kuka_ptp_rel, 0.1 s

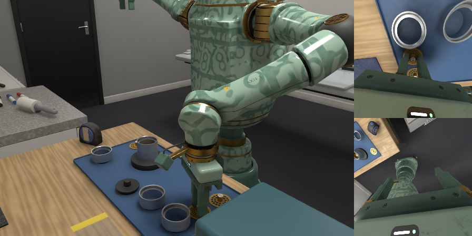R joints 138 48 -92 111 -103 135 -162, 353 -212 415, 0 0 -100, 0 -100 0, 110. L joints 96 75 -116 97 107 -76 37, 412 464 22, 0 0 -100, -13 -99 0, 23. Torso joints 353. Base. Camera 670 907 426, -39 -84 -37, -91 42 0

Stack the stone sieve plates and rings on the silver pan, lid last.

L: GRIP(0.0)
